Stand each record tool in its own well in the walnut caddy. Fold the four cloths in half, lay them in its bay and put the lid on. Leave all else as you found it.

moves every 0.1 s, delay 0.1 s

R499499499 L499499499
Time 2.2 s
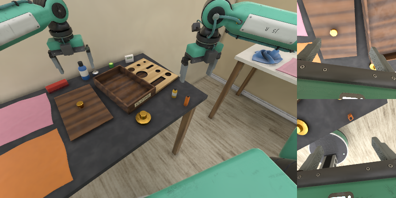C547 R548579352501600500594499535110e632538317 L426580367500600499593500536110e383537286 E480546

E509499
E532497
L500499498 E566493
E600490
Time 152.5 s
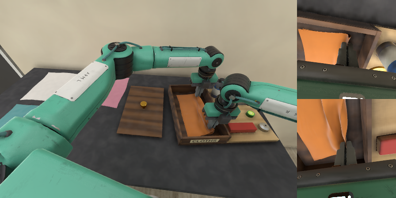C547 R569623323500600500600500503002e642560268 L564623372500600500600500504002e476557346 E520546

hold
hold
hold
R499500500500500500516 L499500499500500500516
hold
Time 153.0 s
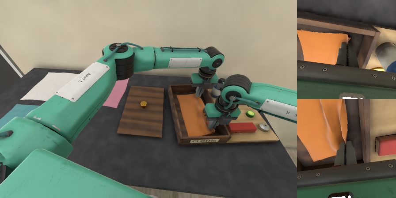C547 R569623323500600500600500503002e642561268 L565623372500600501600500504002e477558346 E520546

hold
hold
L499498499
hold
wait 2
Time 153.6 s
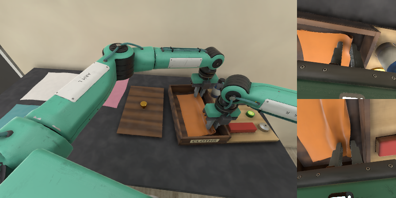C547 R569624323500600500600500503018e642561267 L565624372500600500600500504018e477558346 E520546

hold
hold
L498499500
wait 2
L498499499
hold
R499498499
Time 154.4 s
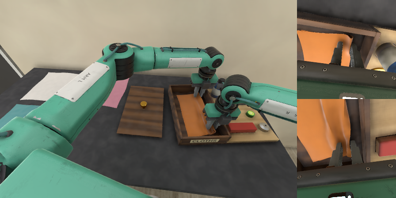C547 R569624323500600500600500503018e642561267 L565624372500600500600500504018e476558346 E520546

R499497499 L499497500
R500495499 L499494500
R500491499 L499490499
R499487498e500497500 L499487499e503492499
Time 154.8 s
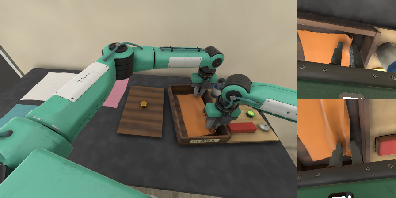C547 R569623323500600500600500503018e642560267 L565623372500600500600500504018e476557346 E520546

R499482498e501490501 L499483500
R499479499500500500503 L499479500500500500503
R497476499 L496476499
R493476498500500500511 L493475499500500500511
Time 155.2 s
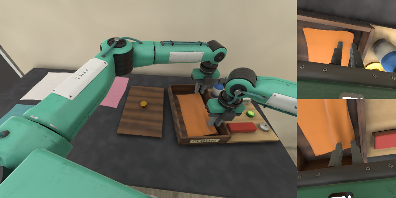C547 R569617323500600500600500503020e643556267 L565617372500600501600500504018e476553346 E520546

R487477497 L487477499
R482480497500500500509 L483480498500500500510
R480483497 L481483497
R482486497500500500507 L481485497499500500506
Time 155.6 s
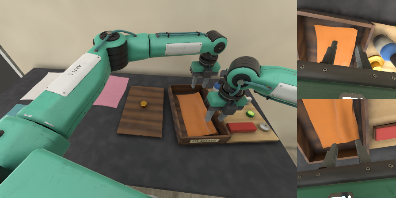C547 R565607322500600500600500503041e641552269 L560607372500600501600500504042e471549347 E520546

R484489497 L484488497
R486490498500500500504 L486490498500500500505e489494502
R489491498 L489492498e491494501
R491493498 L491493498e495497501
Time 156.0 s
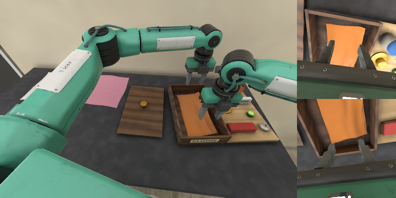C547 R559602321500600500600500503052e638549273 L554602371500600500600500504053e464546348 E520546

R494496498 L494495498e496498500
R496497499 L496497499e498500500
L498498499
hold
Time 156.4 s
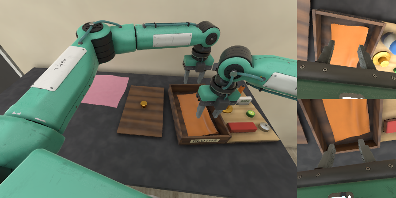C547 R556600321500600500600500503052e636548275 L551600371500600500600500504053e462543349 E520546

hold
R497500501 L497499501
R493500503 L494499503500501500500
R486500506 L488500506
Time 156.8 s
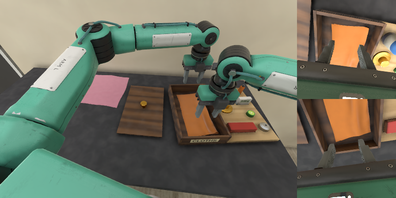C547 R555600322499600500600501503052e636548275 L551600371500600500600500504053e461544349 E520546

R480500510500501500500 L483500510500501500500
R474500514500502500500 L476500514500502500500
R469500517500503500500 L472501517500503500500
R464501520500503500500e467497527 L468501520500503500500e476502502
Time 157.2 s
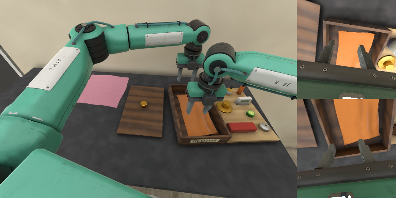C547 R547600327500600500600500501052e629548282 L543600376500600500600500501053e456544350 E520546

R460501522500503500500 L466501522500502500500e474501501
R459501522501503500500 L465500523500502500500e476502501
R459501522501503500500 L464501523500503500500e477505501
R460501522500503500500 L465501522500503500500e478503500
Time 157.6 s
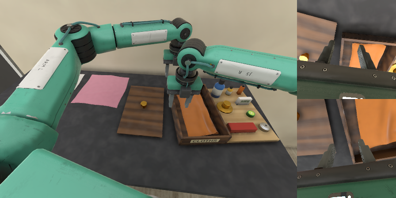C547 R531601336500600500600500497052e615547293 L529601385500600500600500497053e445545350 E520546

R461501521500503500500 L466501522500503500500
R464501520 L468500520501503500500
R468500518501502500500 L471501518501502501500
R472500515501502501500 L476500515500502501500
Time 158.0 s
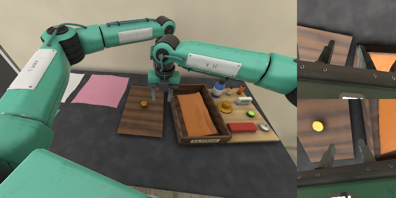C547 R515602345500600499600500493052e598547301 L515602394501600500600499493053e435546350 E520546

R476500513501502501500 L480500513500502500500
R481500510 L484499510
R485500508500501500500 L487499508500501500500
R490499505500501500500 L491499505
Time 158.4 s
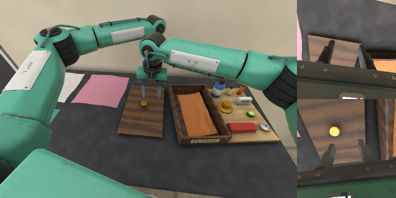C547 R505602351500600500600500491052e587548305 L507602400501600500600499491053e430547349 E520546

R495499502 L495499502
R498499500 L498499500
hold
hold
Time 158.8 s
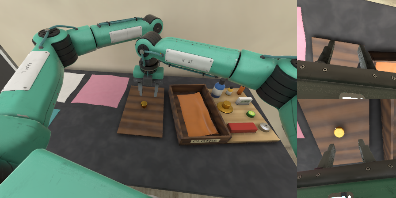C547 R503602352500600500600500490052e583548306 L505602401500600500599500490053e428548349 E520546

R501499499
hold
hold
L502498498
R502499499 L503498498
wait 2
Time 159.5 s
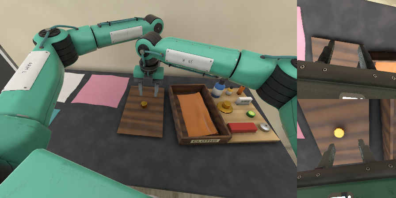C547 R503603352500600500600500490052e583548306 L506602401500600500600500490053e429548349 E520546

hold
hold
B499505500
B496515500
B493528500
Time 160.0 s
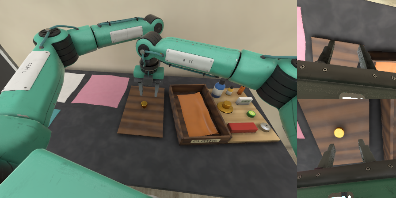C547 R503603352500600500600500490052e583548306 L505602401500600500600500490053e428548349 E520546

B491540500
B489550500
R498499499 B487557500
R499499499 B486562500
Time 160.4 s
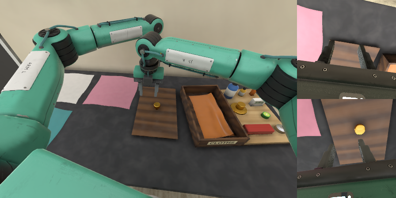C547 R503602352500600500600500490052e586548305 L505602401500600500600500490053e431548349 E520546

B485565500
B485566500
B485563500
B486559500
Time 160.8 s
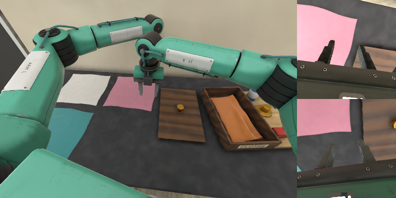C547 R503602352500600500600500490052e587548305 L506602401500600500600500490053e433548349 E520546

L502499498 B488552500
B490544500
B492533500
B495521500
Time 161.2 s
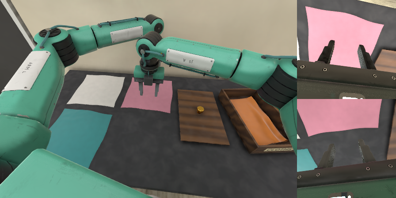C547 R504602352500600500600500490052e586548305 L506602401500600500600500490053e432548349 E520546

B498509500
hold
hold
hold
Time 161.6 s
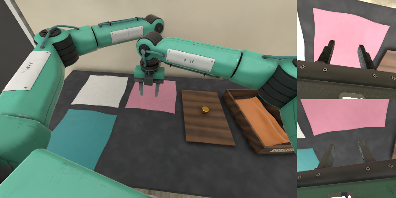C547 R504602352500600500600500490052e584548305 L506602401500600500599500490053e429548349 E520546

hold
R499503500 L500502499
R501507501 L502507500
R502514502500501500500 L503514502500501500500
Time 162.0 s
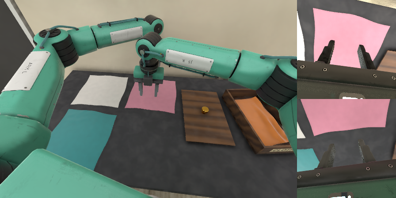C547 R503603352500600500600500490052e583548306 L506603401500600500600500490053e429548349 E520546

R502520503500502500500 L503520503500502500500
R501525504500502500500 L503525504
R500526504501502500500 L503526504501502500500
R501525504 L503525503
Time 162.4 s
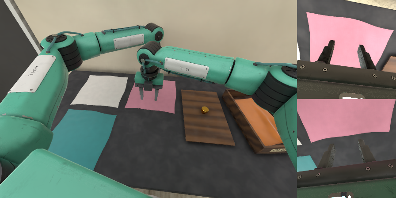C547 R504612354500600500599500488052e583553306 L507612403500600499599500488053e431552350 E520546

R501523504500501500500 L503522503500502500500
R501520504500502500500 L503519503e511508502
R501518503 L503517502500501500500
R501515502 L502514501501501500500
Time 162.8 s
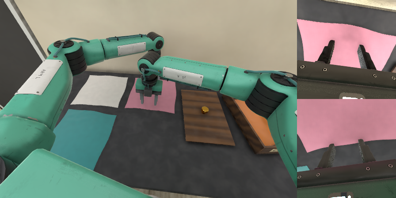C547 R504622356500600500599500486052e581558306 L508622405500600499599500486053e433557350 E520546

R501512501 L502512501
R500510501500501500500 L502509501
R501507501 L502507500
R501504500 L501504500500501500500
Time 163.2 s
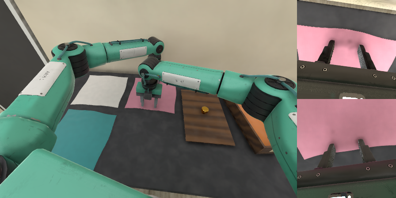C547 R504628358500600500599500485052e580561306 L509627406500600500599500485053e435559350 E520546

R501502500 L500502500
R500501499
L500500499500500500497
L500500499500500500496
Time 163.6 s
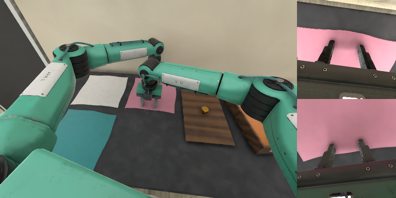C547 R504629358501600500599499484052e580562307 L509628406500600500599500484053e435560351 E520546

hold
L501500499500500500503
hold
hold
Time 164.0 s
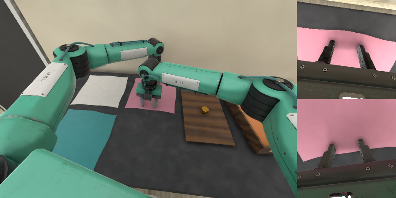C547 R504629358501600500599499484052e580562307 L509628406500600500599500484052e436561351 E520546

hold
R500501499501500501492 L500501499501500500492
hold
R500501499 L501501498500500500500
hold
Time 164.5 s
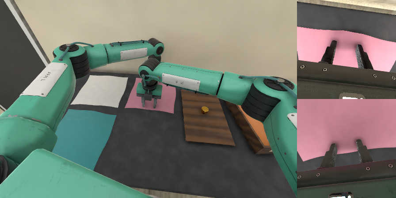C547 R504629358500600500599500484045e580562307 L509628407500600501599500484044e435560351 E520546

hold
R500501499500500500494 L501501498500500500494
hold
R499501499500500501500 L500501499
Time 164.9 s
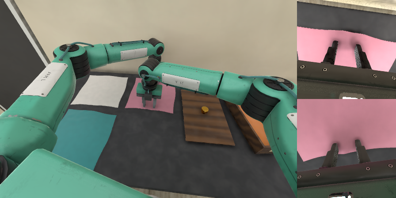C547 R504629358501600500599499484039e580562307 L509628406500600500599500484039e436560351 E520546

R499501499500500501493 L500501499500500500494
hold
hold
R500501499500500501494 L500501499500500500493
